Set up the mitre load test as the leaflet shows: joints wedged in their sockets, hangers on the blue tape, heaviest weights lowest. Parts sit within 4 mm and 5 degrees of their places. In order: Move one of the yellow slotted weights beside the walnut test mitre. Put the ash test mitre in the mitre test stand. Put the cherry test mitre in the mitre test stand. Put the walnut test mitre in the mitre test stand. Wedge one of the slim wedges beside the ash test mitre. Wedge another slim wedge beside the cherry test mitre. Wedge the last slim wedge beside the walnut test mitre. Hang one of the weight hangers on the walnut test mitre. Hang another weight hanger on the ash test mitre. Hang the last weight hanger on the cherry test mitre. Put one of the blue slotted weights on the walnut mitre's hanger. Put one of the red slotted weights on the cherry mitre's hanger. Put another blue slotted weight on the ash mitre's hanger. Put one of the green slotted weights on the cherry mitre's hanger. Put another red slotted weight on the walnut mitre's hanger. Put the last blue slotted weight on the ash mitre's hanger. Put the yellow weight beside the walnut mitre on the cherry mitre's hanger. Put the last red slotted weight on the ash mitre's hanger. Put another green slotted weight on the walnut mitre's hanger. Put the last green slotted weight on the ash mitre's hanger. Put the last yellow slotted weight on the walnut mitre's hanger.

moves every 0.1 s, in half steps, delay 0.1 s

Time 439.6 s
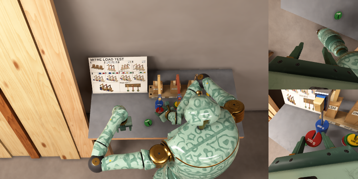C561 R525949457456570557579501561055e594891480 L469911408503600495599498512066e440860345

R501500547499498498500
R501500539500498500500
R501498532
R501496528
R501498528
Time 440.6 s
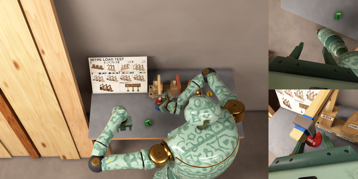C561 R524950475456570556578500562055e601884485 L469911409503600495599498512066e440860345

R502504499
hold
hold
hold
R500502500499500498523
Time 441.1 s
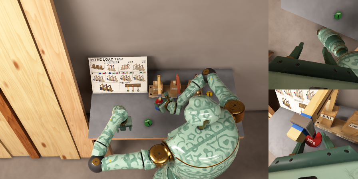C561 R525951475456570556578500562055e602884485 L469911408503600495599498512066e440860345

hold
hold
hold
R509496487
R523492469
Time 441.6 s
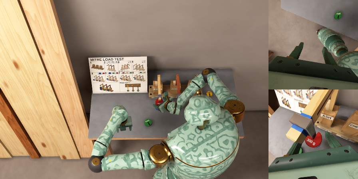C561 R525951475456570556578499562078e601884485 L469911409503600495599498512066e440860345

R529478460
R527458464
R517430478e502470511
R508404490e500446514
R503390498 L500498500
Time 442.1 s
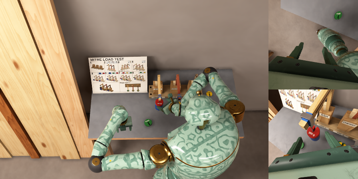C561 R531940467456570556578499562078e603882486 L469911408503600495599498512066e440860345

R500384500
R500398500
R498426501
R499458503
hold
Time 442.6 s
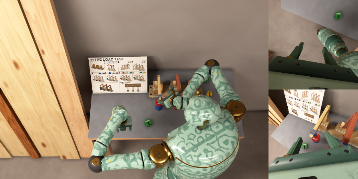C561 R531916467456570556578499562078e603866489 L469911409503600495599498512066e440860345

hold
hold
B496499500
B484498500
B468497499
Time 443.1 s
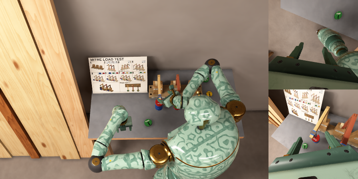C561 R531915466457571556578499562078e604864489 L469911408503600494599498512066e440860344

B455495499
B449494499
L502498496500500500500 B450494499
B458495499
L498502504 B472497499
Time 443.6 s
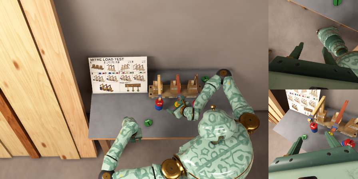C561 R546914446456570556579499562078e617864471 L484911388503600495599498512066e453860327

R496502505500500500500
hold
hold
hold
R504496495
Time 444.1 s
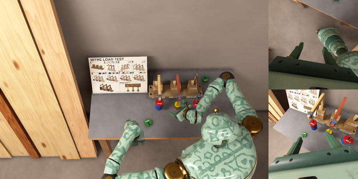C561 R548915444457570556579499562078e621864465 L487911386503600494599498512066e457860322

hold
hold
R534500547510514489500
R569498591519528481500
R586498611524534478500
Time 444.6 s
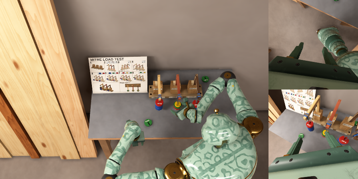C561 R553915449464569562582493556078e623863465 L487911385503600494599498512066e457860322

R589498612526536477500
R589498612525536475500
R589496607523534476500
R593494607523534476500
R596496600523532476500
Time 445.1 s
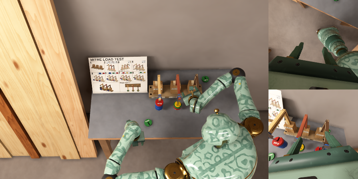C561 R576914478499558582591466525078e635857467 L487911385503600494599498512066e457860322

R598496599523532476500
R600496595522530475500
R601496590522528475500
R605496588522526475500
R604500586519524478500
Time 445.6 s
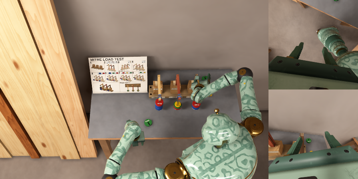C561 R601913504532537587583445493078e645857467 L487911385503600494599498512066e457860322

R601506585520522483500
R594528578517516497500e545540493
R585554572514510510500e558558487
R578576567506500525500e560554483
R564592561501488535500e557542481
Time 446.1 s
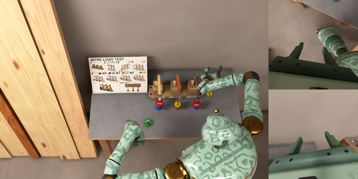C561 R625921525547524585579445472078e657865466 L487911385503600494599498512066e457860321

R542604552494478539500e551534480
R521612541487472539500e540530482
R490618525480466539500e528534485
R464624513473462540500
R448622504470460538500
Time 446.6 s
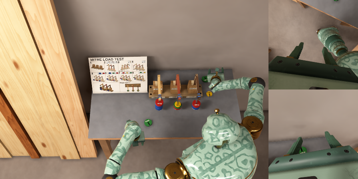C561 R630950537517545588596474495078e667875461 L487911385503600494599498512066e457860322

R446616501470460535500
R457588496477470527500
R471558495484480520500
R485528495492488510500
hold
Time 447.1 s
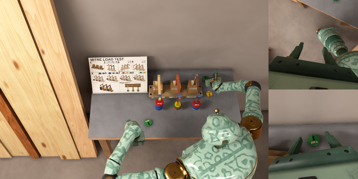C561 R620972537483561577597499523078e664884460 L487911385503600494599498512066e457860322

R499500498498498501500
R500500500
R500500500
R498504501
R497520507
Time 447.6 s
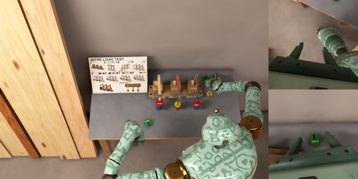C561 R619973537481562576597500524078e664885460 L487911385503600494599498512066e457860322

R494538513
R494546513
R494540513
R496528509
R499516506
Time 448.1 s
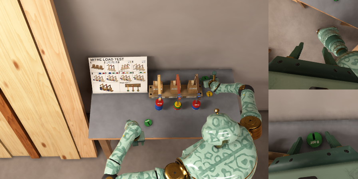C561 R618983540481562576597500524078e656893459 L487911385503600494599498512066e457860322

R501508502
hold
hold
R500498500500500500460
R500498500500500500460
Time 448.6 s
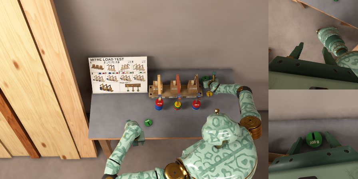C561 R618984541481562576597500524078e654896458 L487911385503600494599498512066e457860322

R502498499500500500460
R502498499500500500490
R502498499500500500490
R500498500500500500490
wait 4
R501478497
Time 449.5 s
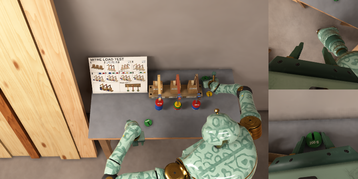C561 R618984541481562576597500524055e654895458 L487911385503600494599498512066e457860322

R505456492502504499500
R517446470508514495500
R530446443515526490500e549462500
R545444417520538487500
R554444402525546484500
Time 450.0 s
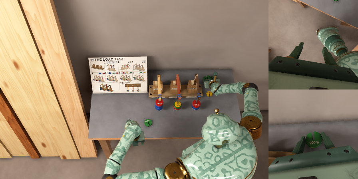C561 R621975535491558581599495515055e662887460 L487911385503600494599498512066e457860322

R558446393526550481500
R556446389526550481500
R545452387521544484500e512536478
R532462381514538489500e507542477
R509476376503532493500
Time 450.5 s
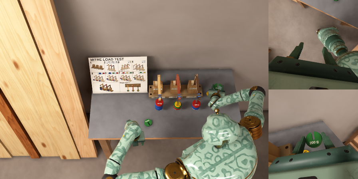C561 R635961508533540586594483472055e672891454 L487911385503600494599498512066e457860322

R493488379494524499500
R485494412494514501500
R484498444495506503500
R483500461495504503500
R477500463495502503500e498538471
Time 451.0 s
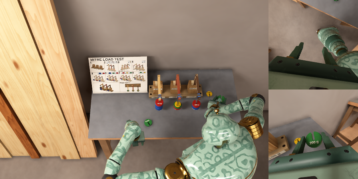C561 R635958482548542577587481456055e673903447 L487911385503600494599498512066e457860322

R478498462495502503500e509564435
R483496461495502503500e513578412
R468492449492498505500e501578407
R437488433489488512500e481574413
R410486431487474517500e472550444
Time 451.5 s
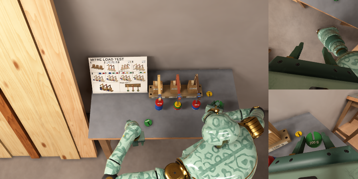C561 R629957471547549573588481456055e674918431 L487911385503600494599498512066e457860322

R396484443487462520500e473522486
R384484462491456522500e466504521
R376484476497456521500e454494543
R394486486501464516500
R426490492500476512500
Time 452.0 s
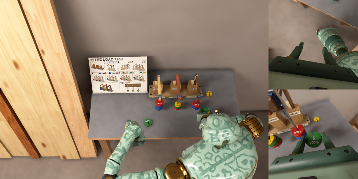C561 R601954458513561578599494487055e665925427 L487911385503600494599498512066e457860322

R459494495500486507500
hold
hold
R500500500
hold
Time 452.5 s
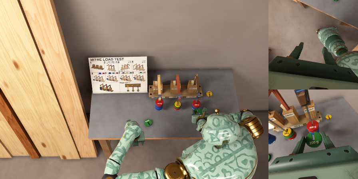C561 R591952457501562579600500499055e660924432 L487911385503600494599498512066e457860322

R501500516
R503502538497502499500
R505504549496504498500
R504502545
R502500537
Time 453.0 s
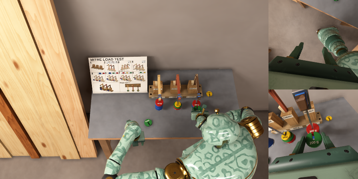C561 R591953463502563578600499498055e660921436 L487911385503600494599498512066e457860322

R501498532
R500500531
R500500531500500500500
R501500528
R502500525
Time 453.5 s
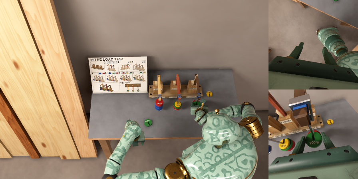C561 R591954472503563578600499497055e661916441 L487911385503600494599498512066e457860322

R502504515
R500508504
hold
R501506497
hold
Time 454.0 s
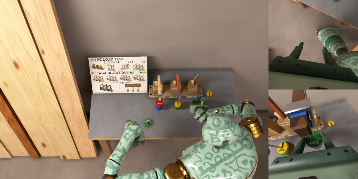C561 R591954476503562578600499497055e661914442 L487911385503600494599498512066e457860322

hold
R500504500499500498523
hold
hold
hold
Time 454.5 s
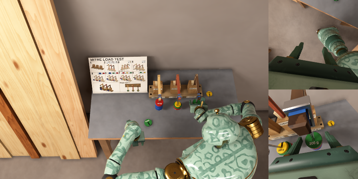C561 R591955476503563578600499497078e661915442 L487911385503600494599498512066e457860322

R501498490498500501500 L505510511503500501512
R499494465 L514544545507504500500
R494488445494500501500e494522480 L524576579513506501500
R488478439481500507500 L529592595517506501500
R481466443466502514500 L529592600518506503500
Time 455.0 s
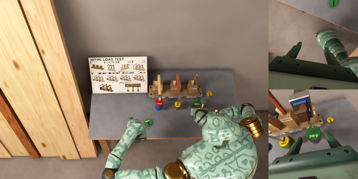C561 R590953468502566575600500498078e661917440 L490922396502600500600498509078e457864329

R474458443451504519500 L531592599520508502500
R470454445443506522500e470524483 L530590597520508502500
R470450441439506524500e470496516 L530592597520506502500
R471450438438504522500e483454560 L531592599520506502500
R476450435436506519500e498424579 L531592599520506502500
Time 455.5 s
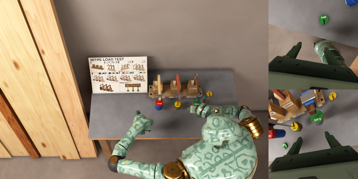C561 R583942452489592538598516490078e656921437 L497947422501599514600498503078e462880349

R481450432434506515500e504430563 L530590597520508502500
R483448428431506515500 L529588595518508503500
R491450433432506512500 L527578585517506501500
R511456450434504504500 L522558564514504500500
R537460472440500495500 L511536540510502501500
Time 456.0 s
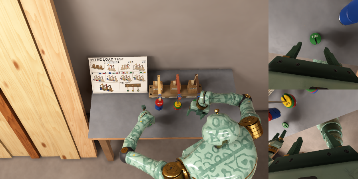C561 R579929435478596482595517475078e656908450 L504969446502596527600499497078e475896365

R567456498458494486500e548450517 L504514518
R590452524481490481500e559430519 L501502506
R604452553508488479500 L500498500503500501500
R604458576530490481500
R601462593542492483500e574402498
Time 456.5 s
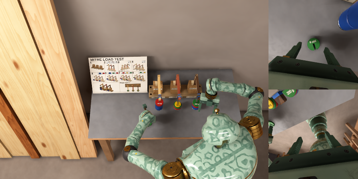C561 R599917441493593465598500479078e670893454 L505972450501595531600500496078e479899368

R591468592543494485500e568416488
R568476571533496489500
R544484543524498492500
R521492522 L500500500
R507496507
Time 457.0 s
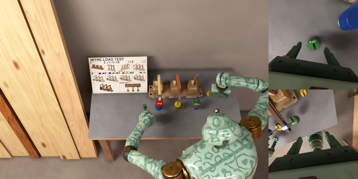C561 R617911459502600494598497482078e684876452 L505972450501595531600500496078e479899368

hold
hold
L504516502
L506534506
L506542506
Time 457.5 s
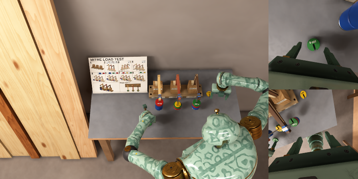C561 R617911459503600494598496482078e685875452 L506975450502595531600500496078e480900368

L503538505
L502532503
L500528504
L501520502
L502512499
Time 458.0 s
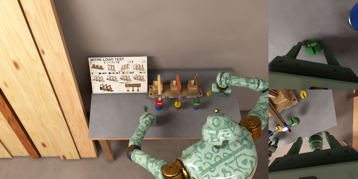C561 R617911459503600494598496482078e685875452 L506984452502595531600500496078e485904371

L500504500
hold
L500500500
L500500500500500500460
L500500500500500500460
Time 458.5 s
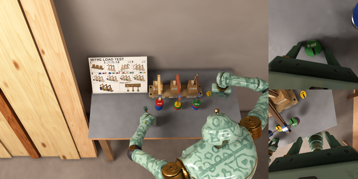C561 R617911459503600494598496482078e685875452 L506985452501595531600500496075e485905371

L500498500500500500460
L500498500500500500490
L500498500501500502490
L502498499501500502490
hold
hold
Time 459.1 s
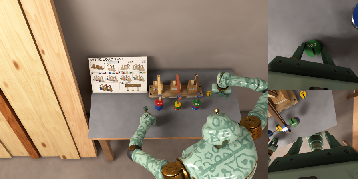C561 R617911459503600494598496482078e685875452 L506985452501595531600500496055e486905371

L499498498
hold
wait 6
L501476497500498500500
L504456495500492500500
L512456493500472500500
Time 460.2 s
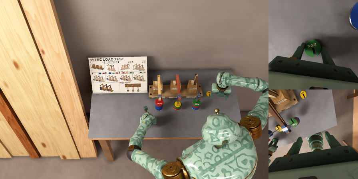C561 R617911459503600494598496482078e685875452 L506982452500595531600501497055e485905370

L522470486500450500500
L528482480500430500500
L535490476500418500500
L538494474500412500500
L539494471501412502500
